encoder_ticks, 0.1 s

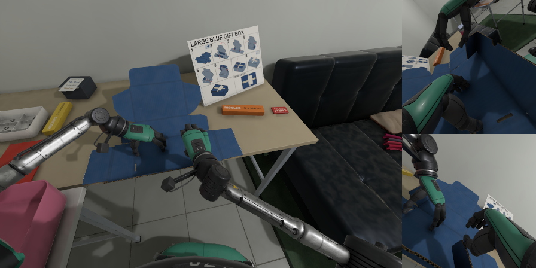R joints 22 23 -62 117 -30 -54 62, 444 76 891, 52 25 -82, 77 27 58, 23, tips 16 39 120, 21 73 125, 4 82 124, -12 87 122, -27 88 109. L joints 29 54 -36 95 88 -63 -57, 457 227 816, 1 -1 -100, -29 96 -2, 84, tips 16 3 124, 21 -96 125, 5 -96 125, -12 -97 121, -28 -97 106. Torso joints 281. Base. Head 3 45. Camera 116 5 1332, 65 4 -76, 6 -100 -1
2304,2309,1344,3376,1712,1429,2750,23,16,39,120,21,73,125,4,82,124,-12,87,122,-27,88,109,2380,2664,1639,3131,3048,1329,1404,84,16,3,124,21,-96,125,5,-96,125,-12,-97,121,-28,-97,106,281,0,0,2048,2088,2556

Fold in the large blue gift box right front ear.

2294,2298,1335,3373,1694,1424,2754,74,15,-7,123,21,86,125,4,86,125,-13,86,122,-27,88,109,2376,2658,1635,3120,3047,1333,1395,83,15,0,124,21,-96,126,4,-98,126,-12,-97,121,-27,-96,106,280,0,0,2048,2088,2556
